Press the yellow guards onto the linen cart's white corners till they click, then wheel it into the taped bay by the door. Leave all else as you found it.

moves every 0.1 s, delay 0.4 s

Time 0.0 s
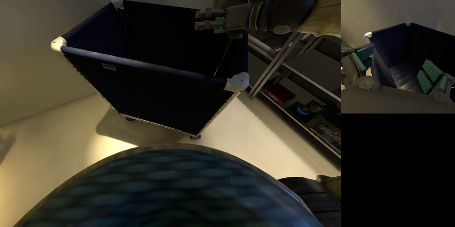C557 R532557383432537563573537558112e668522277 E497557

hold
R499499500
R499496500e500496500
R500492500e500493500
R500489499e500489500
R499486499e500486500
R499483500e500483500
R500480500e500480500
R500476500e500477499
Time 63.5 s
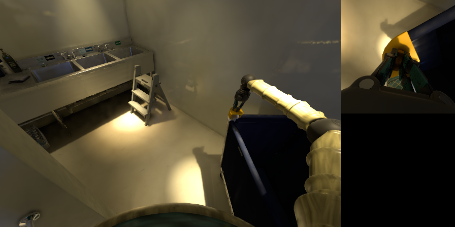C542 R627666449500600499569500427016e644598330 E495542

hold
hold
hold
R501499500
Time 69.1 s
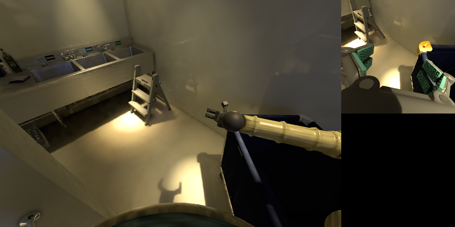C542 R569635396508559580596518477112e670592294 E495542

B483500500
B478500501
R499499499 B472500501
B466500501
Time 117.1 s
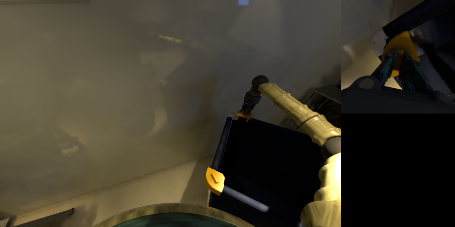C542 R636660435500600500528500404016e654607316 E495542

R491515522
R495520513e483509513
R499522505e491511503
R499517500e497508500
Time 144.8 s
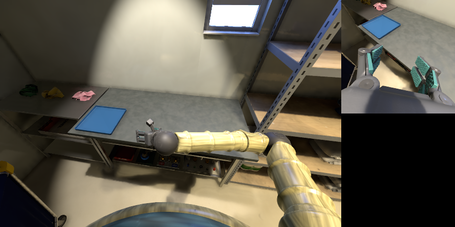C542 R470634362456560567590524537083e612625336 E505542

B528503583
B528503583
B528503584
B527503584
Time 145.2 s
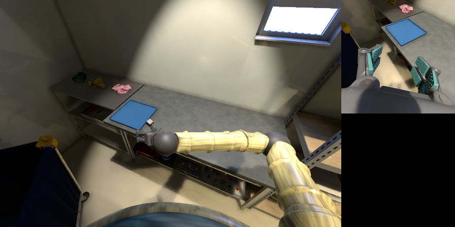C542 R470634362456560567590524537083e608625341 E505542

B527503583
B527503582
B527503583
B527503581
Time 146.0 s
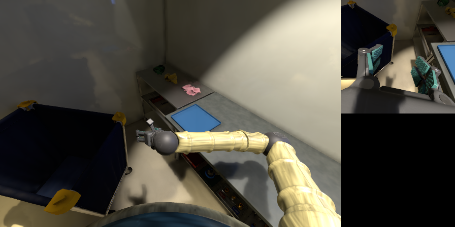C542 R470634362456560567590524537083e612625336 E505542

B524503572
B523502568
B523502567
B522502566
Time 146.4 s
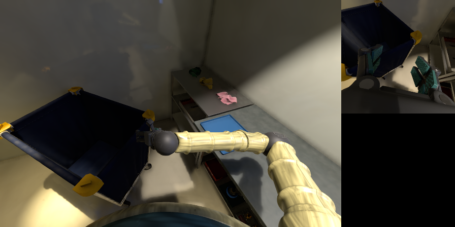C542 R470634362456560567590524537083e612625336 E505542

B521502562
B520502561
B519502555
B518502554
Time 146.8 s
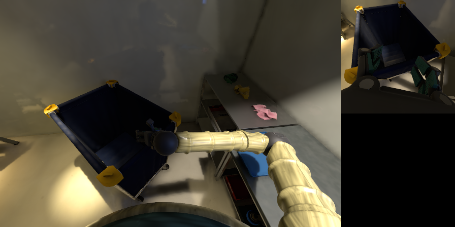C542 R470634362456560567590524537083e609625340 E505542

B517502551
R500500500 B516502549
R500500500 B515502544
B514502541
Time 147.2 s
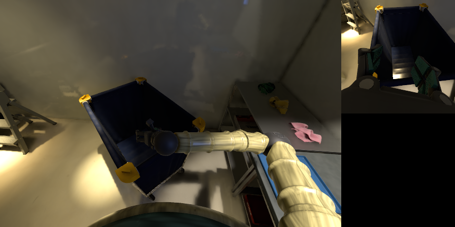C542 R470634362457560567590524537083e610625340 E505542

B513502538
B512501534
B511501531
B509501528
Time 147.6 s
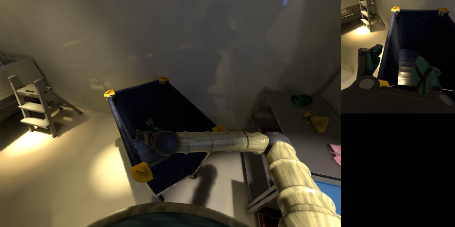C542 R470634362457560567590524537083e610625339 E505542

B508501525
B507501522
B506501519
R501500500 B504501515
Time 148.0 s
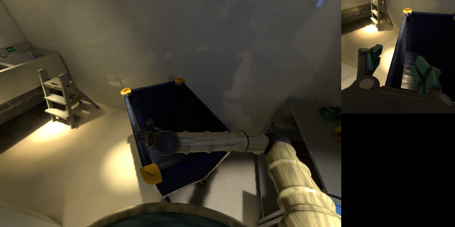C542 R470634362457560567590524537083e611625337 E505542

B503501511
B501501507
hold
hold
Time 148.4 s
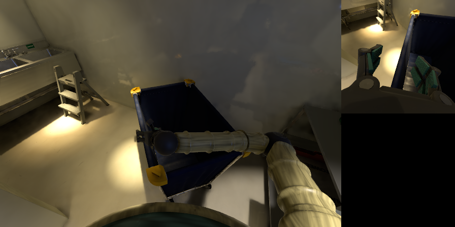C542 R470634362457560567590524537083e612625336 E505542

hold
hold
hold
hold
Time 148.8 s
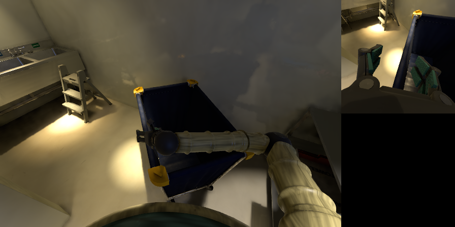C542 R471634362456560567590524537083e613625336 E505542

R509504514501501498500 B500500500
R518508529503502497500
R527511542504503495500
R533513549504504494500e524491489
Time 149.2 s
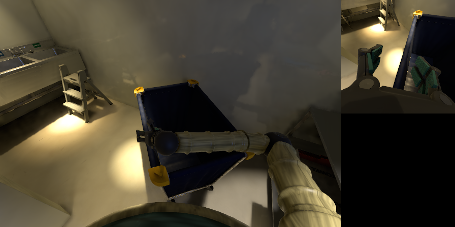C542 R471634362456560567590524537083e613625336 E505542

R537513551504504494500e525492487
R539513551505504494500e524491487
R540512550505504493500e522490489
R541511549505504493500e519490490
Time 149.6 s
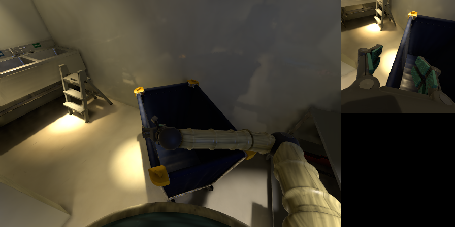C542 R478637373461559571592518535083e619621333 E505542

R542510547504504493500e518490490
R545509546504504493500e517490490
R546508544504504494500e516491490
R548507543503504494500e515491490
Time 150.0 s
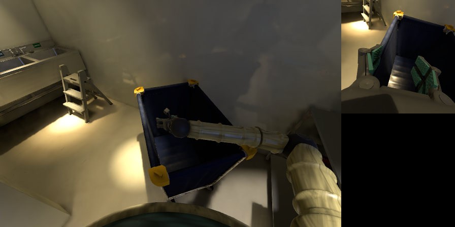C542 R495643396472557577595507530083e629617328 E505542

R550507541502504494500e515491490
R551508538501503494500e516491489
R552510535500502496500
R555511534499502497500
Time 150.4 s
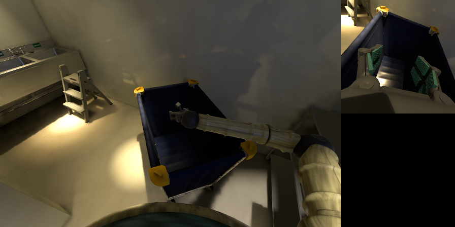C542 R515647416482555581597495525083e637613324 E505542

R555513531497501499500
R555515529496500500500
R555516528495499500500e513490489
R555516526494499501500e510490492
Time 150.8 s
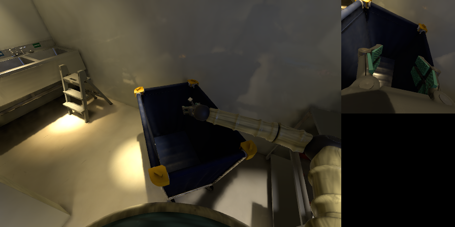C542 R538651433490555583597487521083e644609319 E505542

R556517524493498502500e509489493
R556518524493498503500e505488498
R556518524492498503500e502488501
R554519521492498503500e499490504
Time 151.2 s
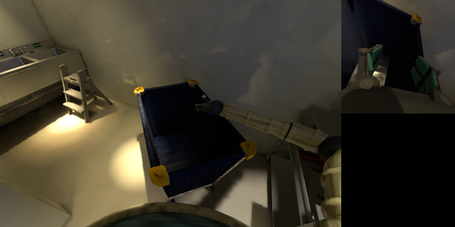C542 R563658447490560579597487521083e650604314 E505542

R546515517493498503500e497495505
R534511512494498503500
R517507506
R505502502
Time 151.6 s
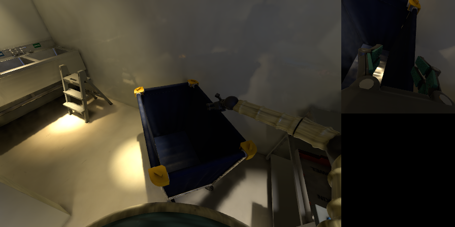C542 R588666457485568572597494525083e652599313 E505542

hold
hold
R498510499
R498521500
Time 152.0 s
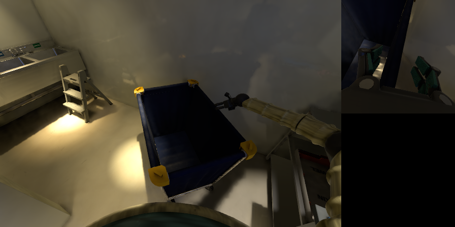C542 R604672463480573566596500528083e650598314 E505542

R498528500
R499527501500501500500
R499525500
R499522499
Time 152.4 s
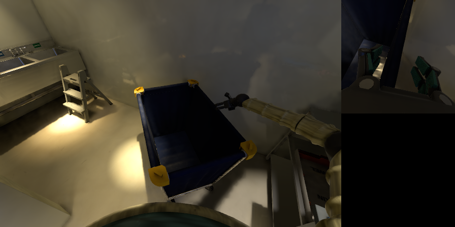C542 R604673463481573566596500528083e650599315 E505542

R499520499
R500518500
R500511500
R499503499
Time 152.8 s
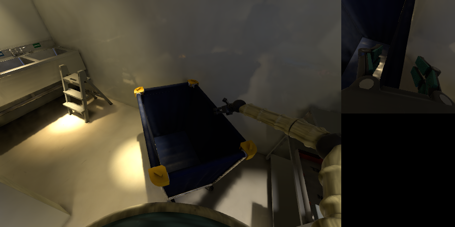C542 R604686463481573566596500527083e647604316 E505542

hold
R499499500500500499460
R500499500500500499460
R499499500500500500460e500503499
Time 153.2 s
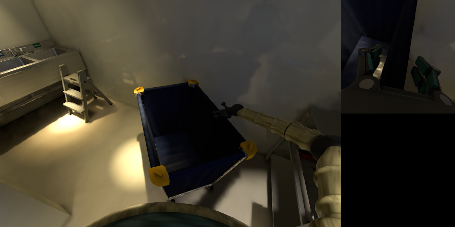C542 R604693463481573566596500527083e645607317 E505542

R499499500500500500460
R500500500500500500460
R499500499500500500490
R499500499500499500490
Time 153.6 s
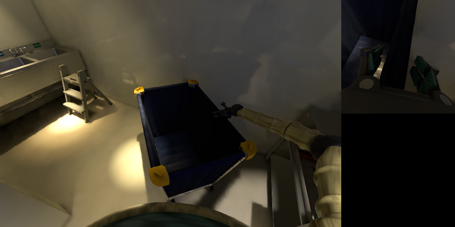C542 R604693463482573566596499527070e645607317 E505542

R499500499500499500490
hold
hold
hold
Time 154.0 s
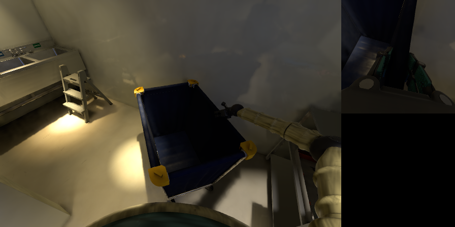C542 R604693463482573566596500527038e646608317 E505542

hold
R489500499
R478500499500498499500
R465500498
R456500497500496499500
R451500497499494499500
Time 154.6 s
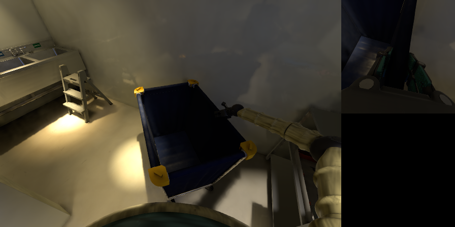C542 R604693463481573566596500527038e645608317 E505542

R451500496499491499500e489505509
R453500494499489499500
R459500491
R461500490497490500490
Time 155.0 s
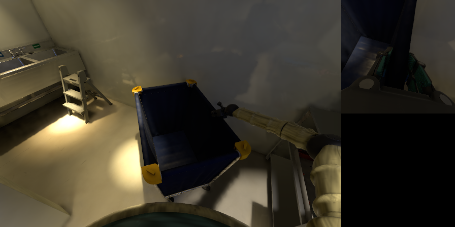C542 R594693463484573567597500524038e641608320 E505542

R460500491498489501490
R459500492498489501490
R459500494499490502490e489497510
R460500495499489502490e489497510
